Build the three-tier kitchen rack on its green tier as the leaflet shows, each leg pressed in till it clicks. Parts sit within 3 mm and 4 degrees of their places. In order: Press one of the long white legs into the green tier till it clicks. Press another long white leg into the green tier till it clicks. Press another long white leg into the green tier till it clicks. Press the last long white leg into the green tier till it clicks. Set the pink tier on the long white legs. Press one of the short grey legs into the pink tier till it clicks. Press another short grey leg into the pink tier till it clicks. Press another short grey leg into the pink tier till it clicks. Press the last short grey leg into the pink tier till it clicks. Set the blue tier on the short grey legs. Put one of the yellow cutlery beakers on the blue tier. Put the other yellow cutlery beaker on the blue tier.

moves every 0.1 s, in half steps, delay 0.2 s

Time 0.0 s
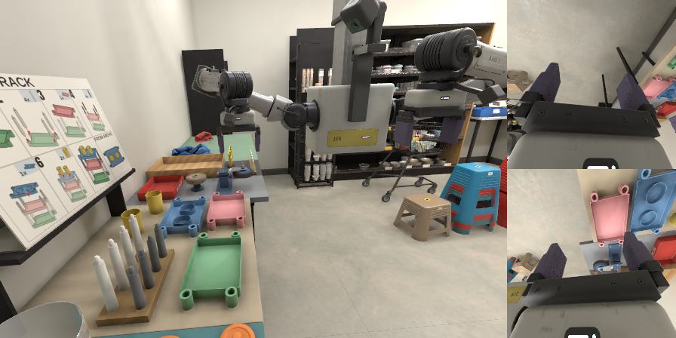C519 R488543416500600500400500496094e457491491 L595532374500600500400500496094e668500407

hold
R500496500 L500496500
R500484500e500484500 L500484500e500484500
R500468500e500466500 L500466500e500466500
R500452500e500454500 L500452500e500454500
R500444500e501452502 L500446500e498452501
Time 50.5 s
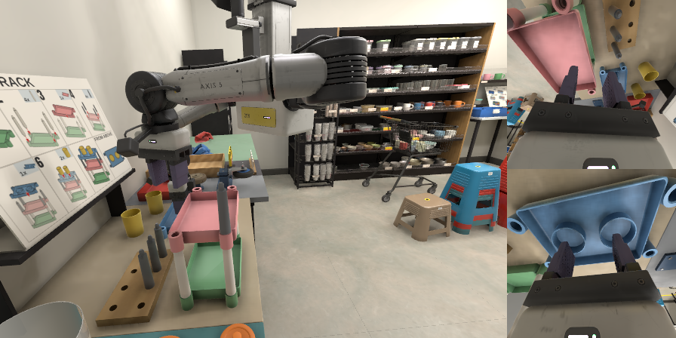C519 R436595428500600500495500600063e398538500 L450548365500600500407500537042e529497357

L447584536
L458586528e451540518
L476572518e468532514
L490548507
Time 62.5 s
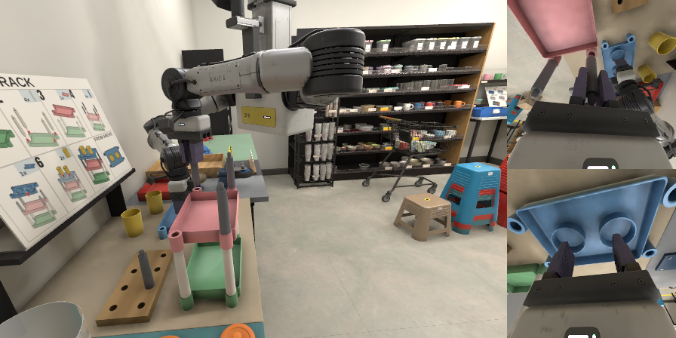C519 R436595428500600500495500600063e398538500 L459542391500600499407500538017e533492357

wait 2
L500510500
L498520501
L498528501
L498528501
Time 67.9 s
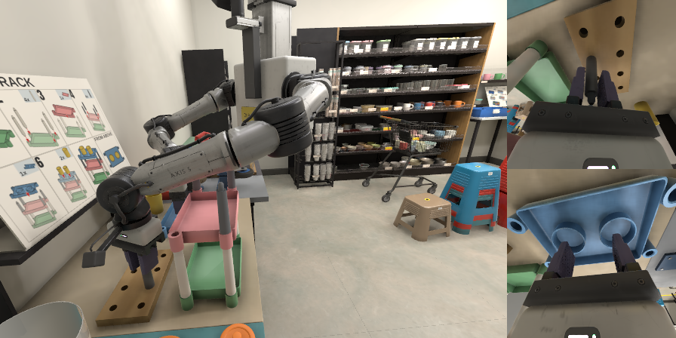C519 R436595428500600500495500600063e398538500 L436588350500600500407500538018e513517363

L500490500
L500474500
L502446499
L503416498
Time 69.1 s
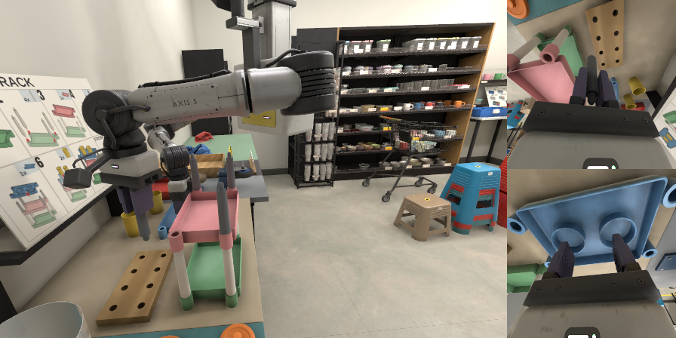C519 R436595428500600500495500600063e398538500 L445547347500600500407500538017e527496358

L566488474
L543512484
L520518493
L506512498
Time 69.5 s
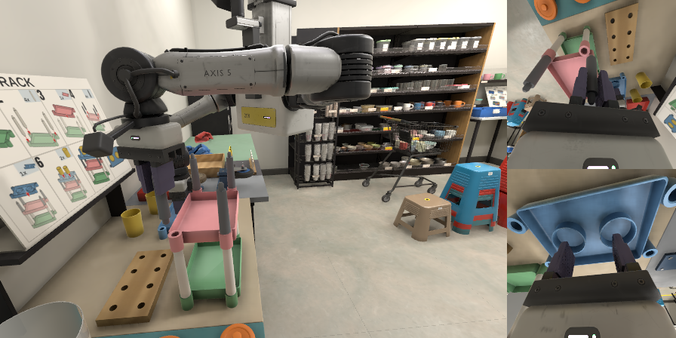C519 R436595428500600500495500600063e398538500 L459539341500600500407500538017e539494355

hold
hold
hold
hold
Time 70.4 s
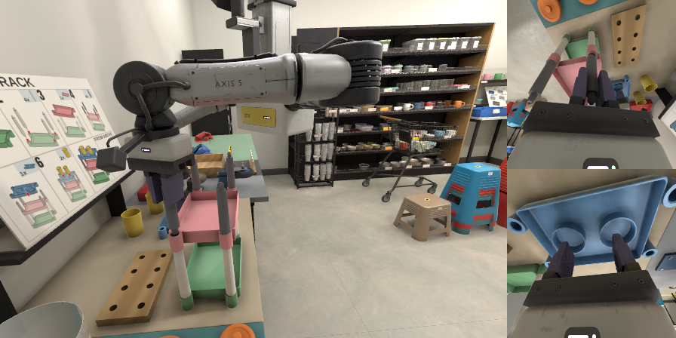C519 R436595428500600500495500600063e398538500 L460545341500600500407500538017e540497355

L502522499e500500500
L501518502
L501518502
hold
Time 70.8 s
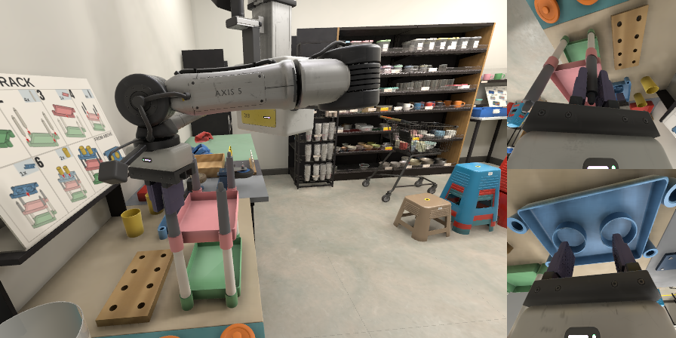C519 R436595427500600500495501600063e398538500 L459547341500600501407500538017e540497355

hold
R500518503 L503510500498500501525
R499534506501500502491 L503504500
R501544504 L501502502
R501538502500500500500e507512500
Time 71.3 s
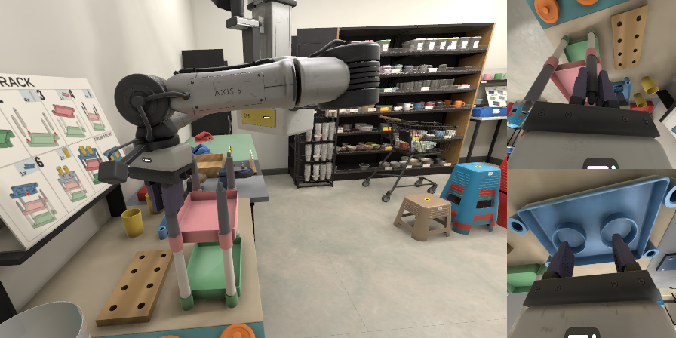C519 R436597428500600500495500600063e399540500 L460547341500600500408500538017e540497355

R500526500
hold
hold
R500498500500500500479
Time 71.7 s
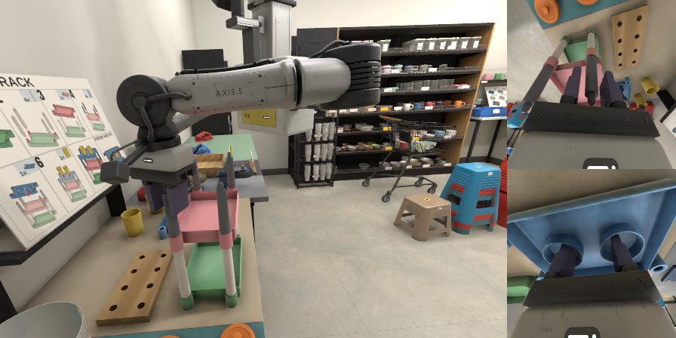C519 R436604428500600500495500600054e400542500 L460548341500600500408500538042e540497355

hold
R500500500
hold
R500498500 L500496500
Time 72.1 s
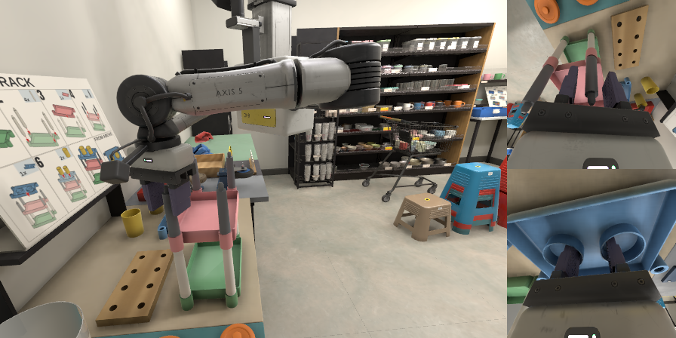C519 R436604428500600500495500600045e400541500 L460548341500600500408500538042e540497355

R500484500 L500482500
R499462498500502500500 L500462500
R498432494500504500500 L500442497
R497408490500508500500 L502430493
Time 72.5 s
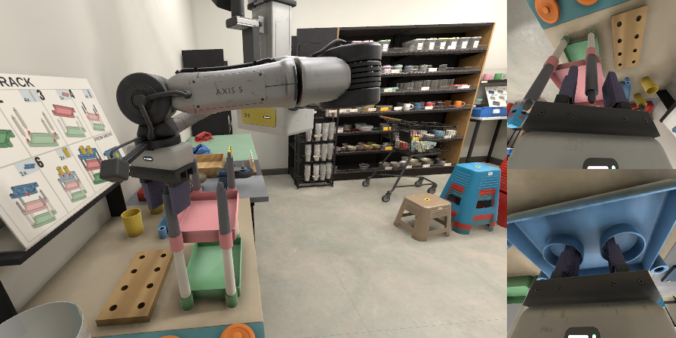C519 R436602428500600500495500600044e399540500 L460545341500600500408500538042e540495355

R495394484500510500500e487446485 L513434473
R495392479500510500500e489440478 L523448451500500500540
R493394473500510500500 L527466446500498500540
R492396466500510500500 L523480456500500497540
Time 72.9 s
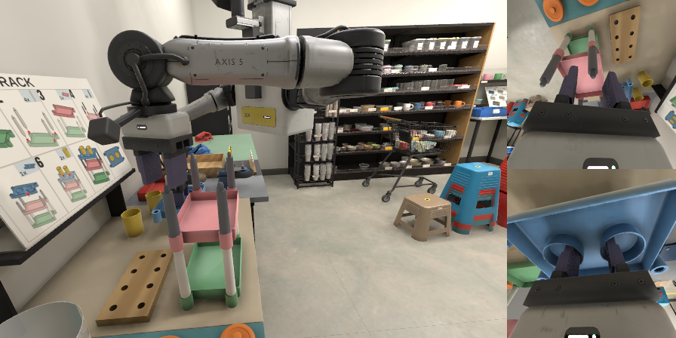C519 R435586426500600500500500600044e397533498 L461533339499600500408500538042e541491356

R489396461500510500500 L512490476499500498540
R488398459500510500500 L504496492500500500540
R487400455500510500500 L500500500500500500540
R485404449500510500500e518438457 L500502500500500500532
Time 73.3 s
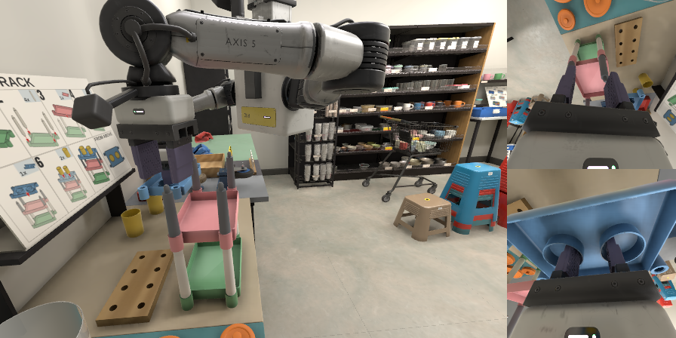C519 R433561419500600500508500600044e397519491 L465528330500600500407500538057e542490356

R485406442500510500500e525436452
R482410439500510500500e531438450
R480416433500510500500
R478426427498510501500
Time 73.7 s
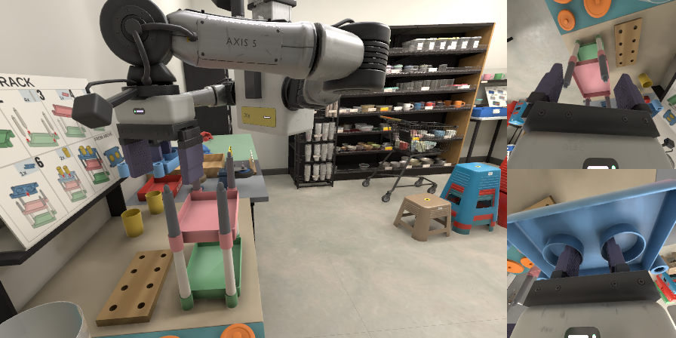C519 R430541408500600500516500599044e402506482 L465529330500600500407500538093e542490356

R478446422498510501500
R477470428498508501500
R481498447498506501500
R489516468
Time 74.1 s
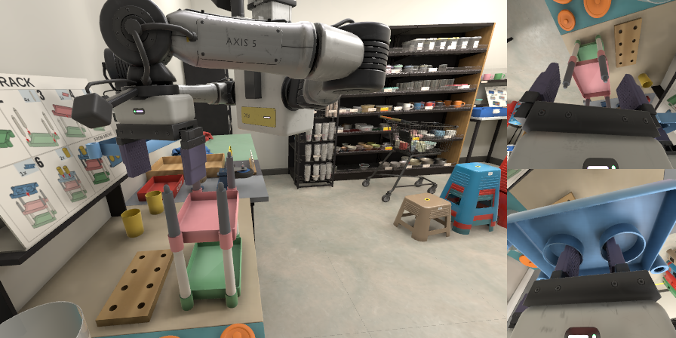C519 R425528393501600501523499597044e413498470 L465528330500600500407500538094e542490356

R495518486
hold
hold
hold
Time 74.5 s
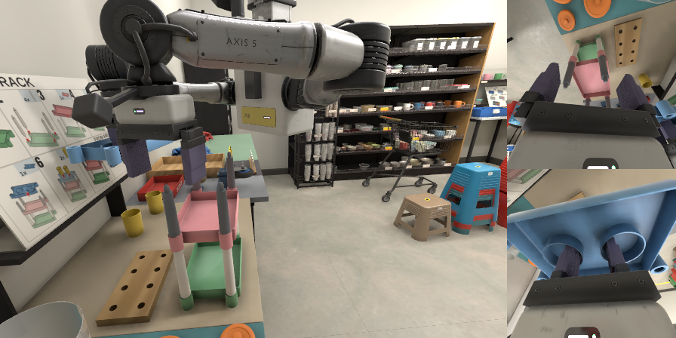C519 R424529387500600500525500597044e416498467 L465528330500600500407500538094e542490356

hold
B498501505
B494505518
B488509536
B482513553
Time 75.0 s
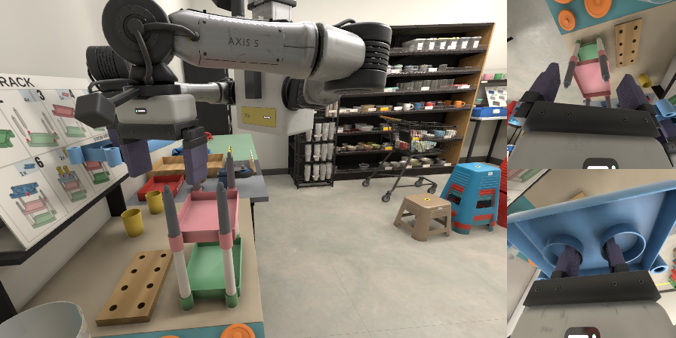C519 R424530386500600500524500597044e416498467 L467528329500600500407500537094e543490356

B480516562
B481518562
B484516554
B489512540
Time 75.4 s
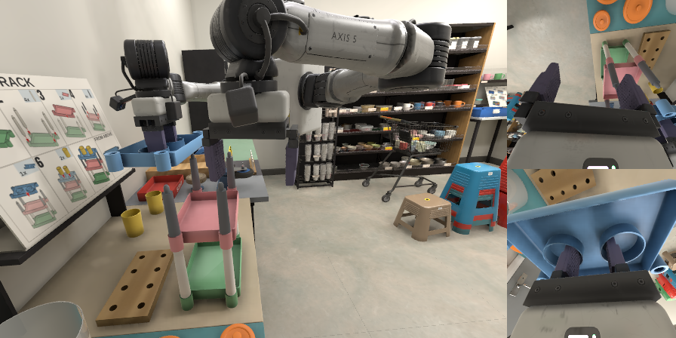C519 R457530371500600500506500600044e435498449 L508528323500600500402500520094e579490362

B494506521
hold
hold
hold
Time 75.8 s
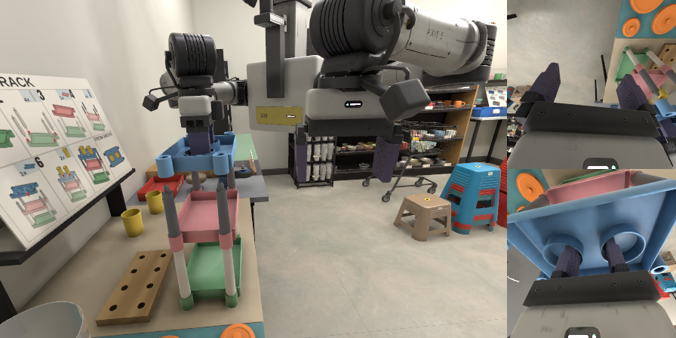C519 R472530367500600500499500600044e443498442 L527528322500600500401500513094e594490367

hold
hold
hold
hold
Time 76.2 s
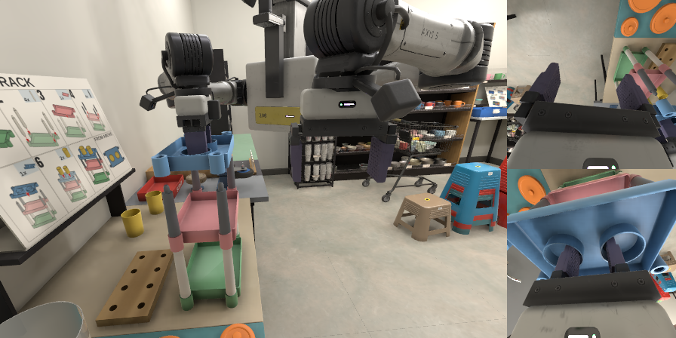C519 R471530367500600500499500600044e443498442 L526528322500600500401500513094e593490367

hold
R502510499
R503520498
R504528499
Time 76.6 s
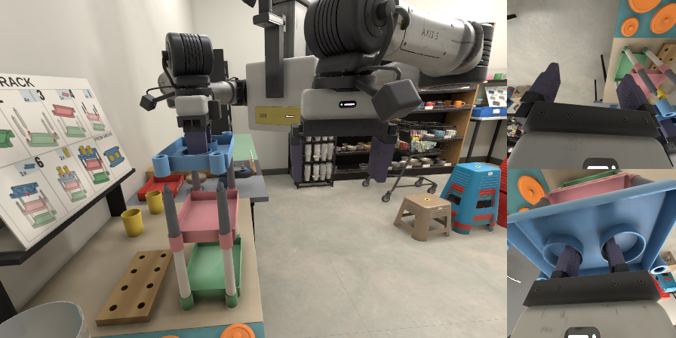C519 R471530367500600500499500600044e443499442 L526528322500600500401500513094e594490367

R503528500
R500528500
R499522498
R500514500
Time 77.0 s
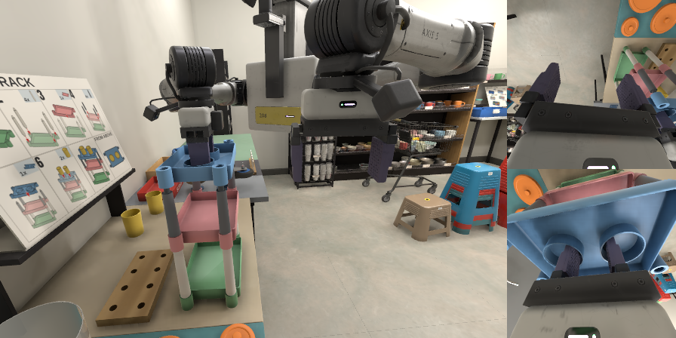C519 R471535366500600500499500600044e443501442 L526528322500600500401500513094e594490367

hold
hold
hold
R500502500500500500516
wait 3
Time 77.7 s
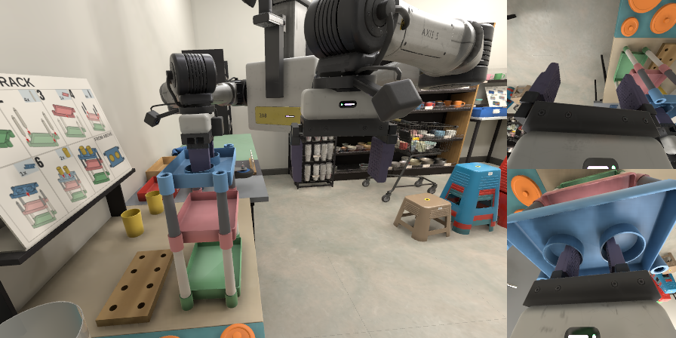C519 R471538366500600500499500600044e443503442 L526528322500600500401500513094e594490367

R500500500
hold
hold
hold
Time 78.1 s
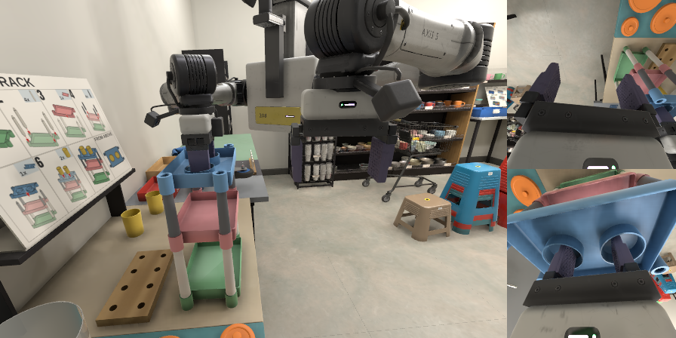C519 R471538366500600500499500600060e443503442 L526528322500600500401500513094e594490367

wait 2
R500490500
R500474500
R495458504498498501500
R487450509
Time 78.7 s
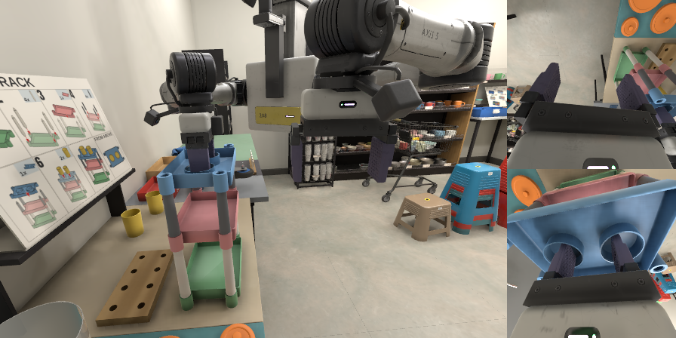C519 R471537367500600500499500600060e443503442 L526528322500600500401500513094e594490367

R468456531499496506500
R445468557499492508500e426480542
R429486579498490511514e401480565
R427498590498490511500e400476573
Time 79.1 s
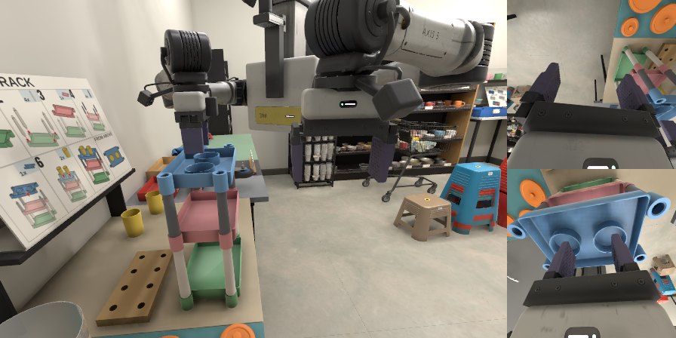C519 R465527372496600499495501600060e435497447 L526528322500600500401500513094e594490367

R434510596500492510500e406494578
R440514598500490510500e415506580
R444522600498490511500e423510581
R448528602498490511500e428510588
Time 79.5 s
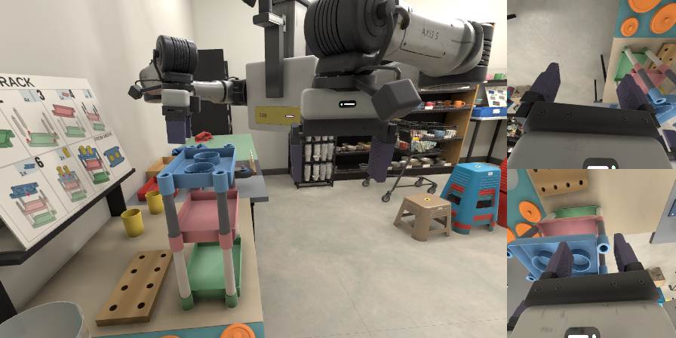C519 R453527389490599497490502599072e420495458 L526528322500600500401500513094e594490367

R451532603500492510500
R453536601500492510500
R457542601500490510500
R459548600498490511500
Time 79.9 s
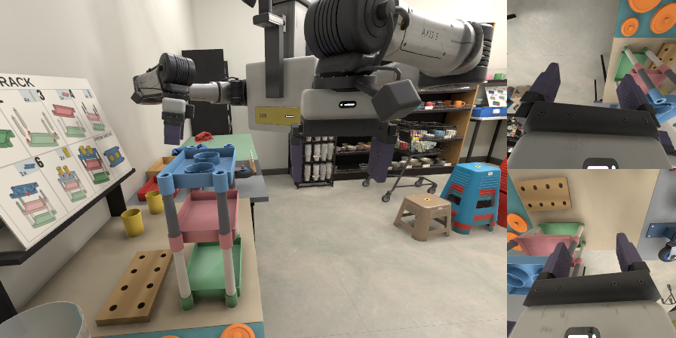C519 R442532410482598494483503598074e405497476 L526528322500600500401500513094e594490367

R461554596498490511500
R460560591500490510500
R460566584500490510500
R457574576498492511500e479526590
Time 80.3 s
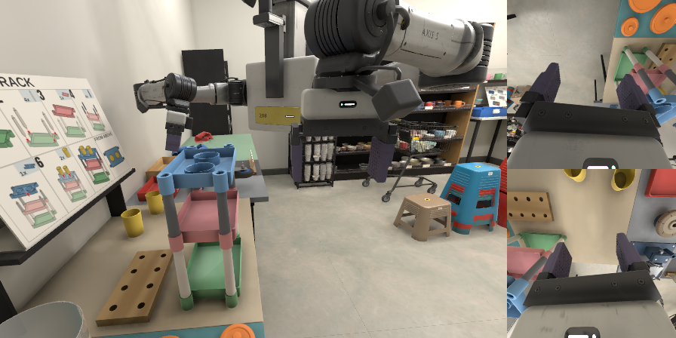C519 R434543430475596491475503597074e395502495 L526528322500600500401500513094e594490367

R456584565498492511500
R452590550498490511500
R450594534498490511500
R447596516498490511500 L500500500
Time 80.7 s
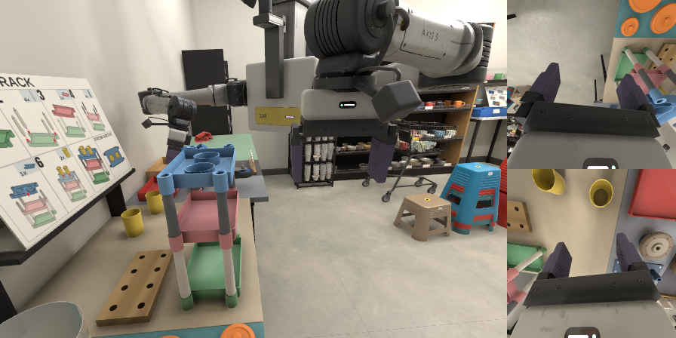C519 R425559445468594488469502595074e390509514 L526529322500600500401500513094e594491367

R452584503500492510500
R465562496499494508500
R480534493
R492514496
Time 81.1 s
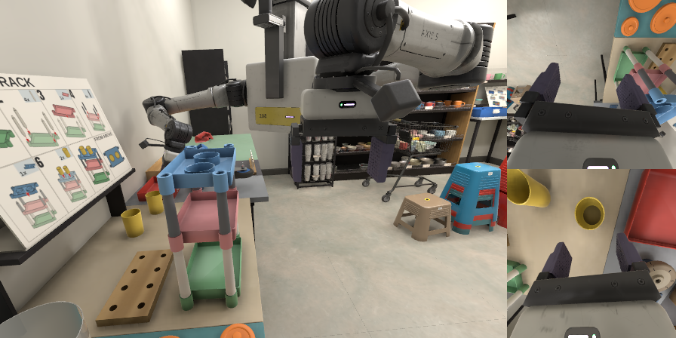C519 R415577448462591485462500593074e390517523 L526528322500600500401500513094e594490367

hold
hold
hold
hold
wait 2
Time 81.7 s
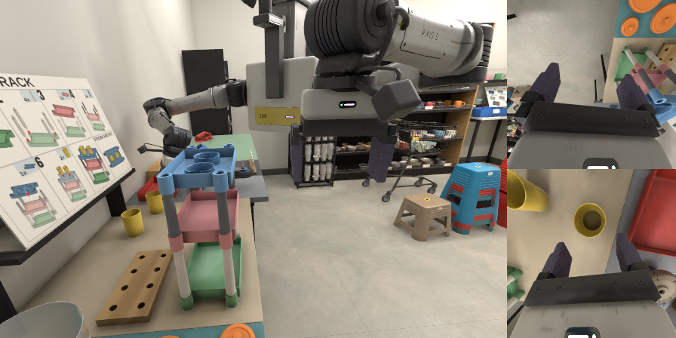C519 R413580447461591484462500592074e391519523 L526528322500600500401500513094e594490367

R499500498
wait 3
R493508498500498500500
R484520495
R473540490
R468554486
R467558485
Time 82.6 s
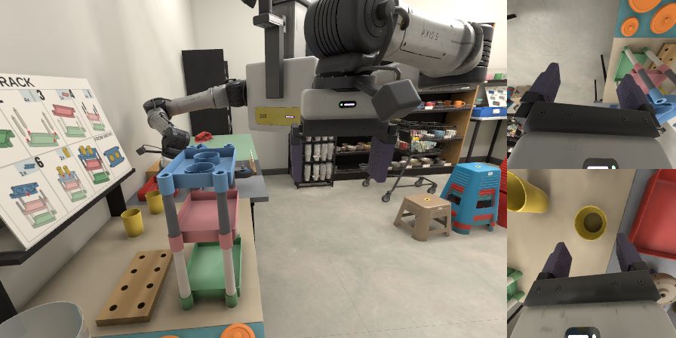C519 R411582446461591483461500592074e391521523 L526528322500600500401500513094e594490367

R469552488500500500490
R474540492
R482528493
R492514496
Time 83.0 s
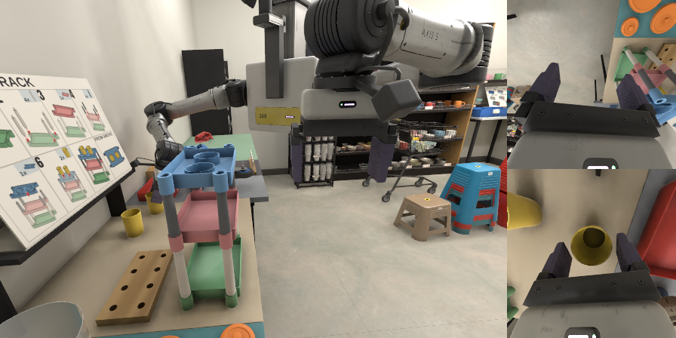C519 R404594443461591484461500592074e392525522 L526528322500600500401500513094e594490367

hold
hold
R500500500500500500478
R500500500
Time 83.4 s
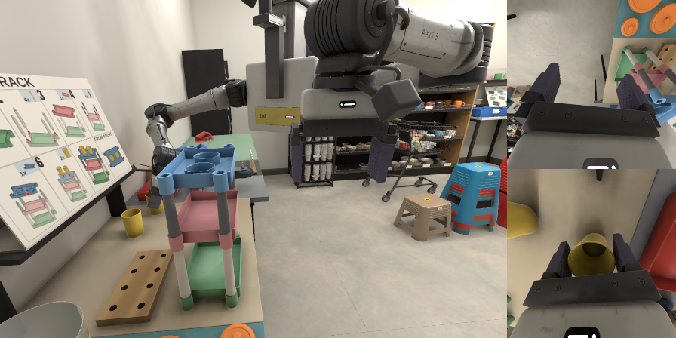C519 R402597443461591484461500592064e392526521 L526528322500600500401500513094e594490367

hold
hold
R501498502
R508484504
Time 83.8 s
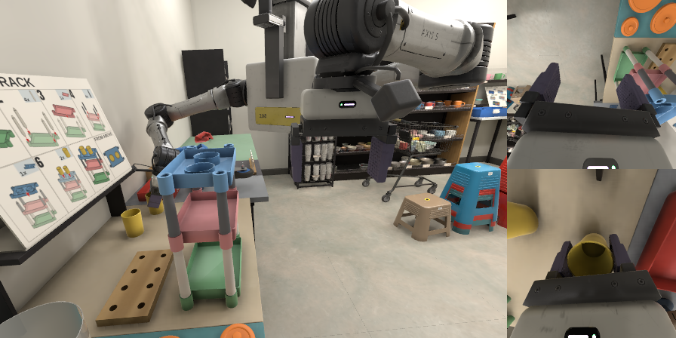C519 R402597443461591483461500592054e392526522 L526528322500600500401500513094e594490367

R516464505500498500500
R530434503500494500500e494468505
R539412499500490500500e493458498
R541400488500488500500
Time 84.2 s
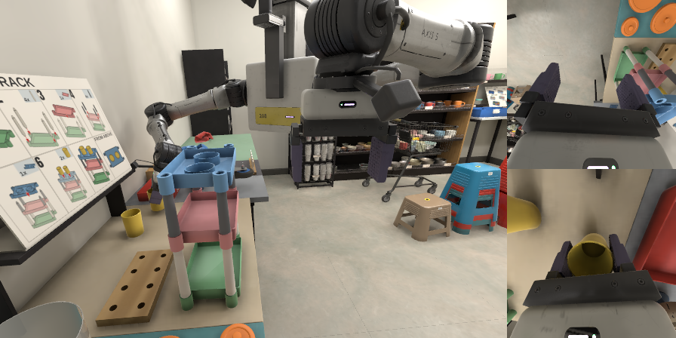C519 R406589444462591483459500591054e391523523 L526528322500600500401500513094e594490367

R539398476501488502500
R539398462501488502500
R539402449500488500500e499456448
R537408438500486500500
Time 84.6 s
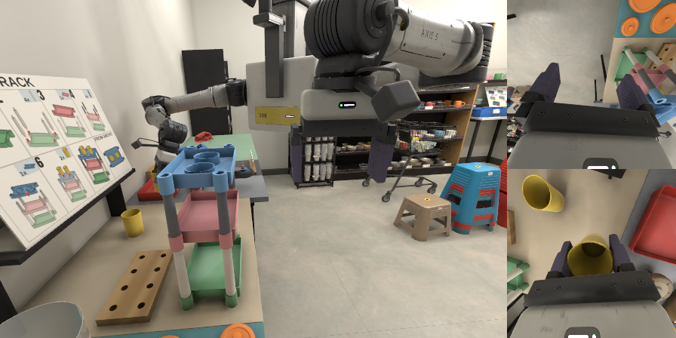C519 R413571441462590480452500588054e391517521 L526529322500600500401500513094e594490367

R535412432500486500500
R534418425500486500500
R535422420500488500500
R536428417500488500500
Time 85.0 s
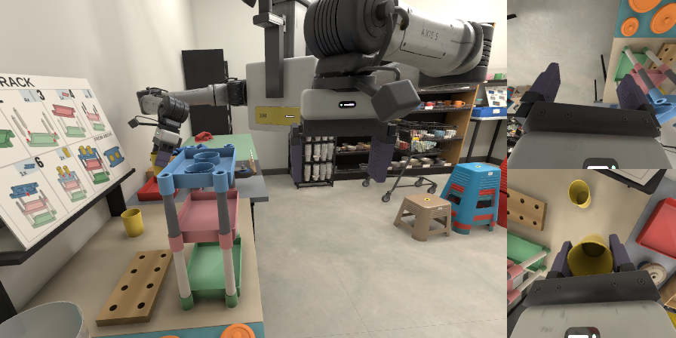C519 R421552428465591476444500583054e391508508 L525528322500600500401500513094e594490367

R538430413499488498500e531458418
R538436410500486500500
R540440409498486501500
R543446407498488501500
